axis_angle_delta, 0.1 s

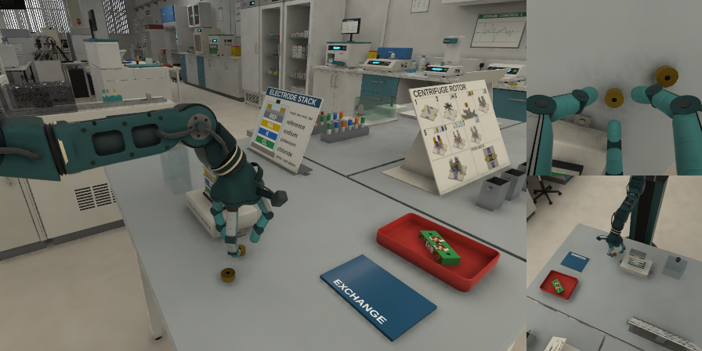R 518 28 35, 0 1 -100, -99 11 1, 45, tips 0 -30 152, 27 16 152, -27 15 152. Base. Camera 328 -419 385, 44 80 -41, 88 -48 0

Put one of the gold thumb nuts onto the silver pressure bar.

position: 0.0 0.0 -0.8; rotation: 0.13 -0.94 0.32 0.1; gripper: 3.5; thumb: 0.0 0.4 0.0; index: -0.5 -0.3 -0.1; middle: 0.5 -0.3 -0.1
base: 0.0 0.0 0.0
